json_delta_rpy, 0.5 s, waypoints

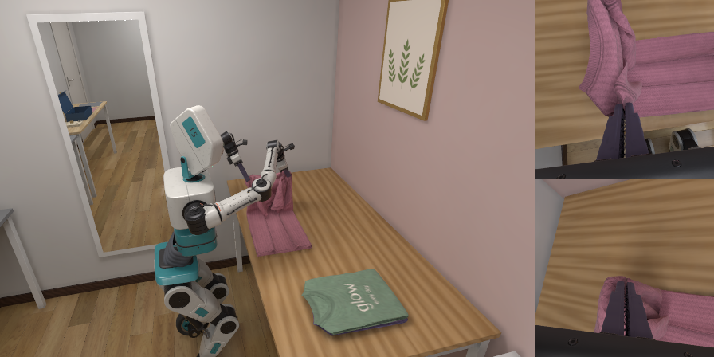R 600 173 245, 44 36 -82, -8 -90 -44, 3. L 368 202 244, 38 -9 -92, -9 -99 7, 3. Base. Camera -15 -1469 1050, 26 87 -43, 95 -30 -3

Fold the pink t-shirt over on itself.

{"right": {"position": {"x": -2.8, "y": -23.5, "z": 3.6}, "rotation": {"roll": -0.9, "pitch": 1.9, "yaw": 1.5}, "grip": 0.01}, "left": {"position": {"x": -3.7, "y": -26.2, "z": 4.4}, "rotation": {"roll": 1.8, "pitch": 2.5, "yaw": 0.1}, "grip": 0.02}}
